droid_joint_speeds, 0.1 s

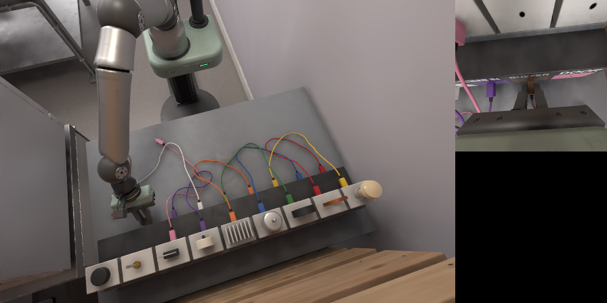R joints 16 49 -9 79 39 28 -51, 733 -223 41, 52 0 -85, 0 -100 -1, 13. Torso joints 469. Camera 873 6 804, -35 10 -93, 29 96 0

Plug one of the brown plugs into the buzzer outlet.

[-0.05, 0.12, -0.07, -0.22, -0.05, 0.11, 0.12, 1.00, 0.000]
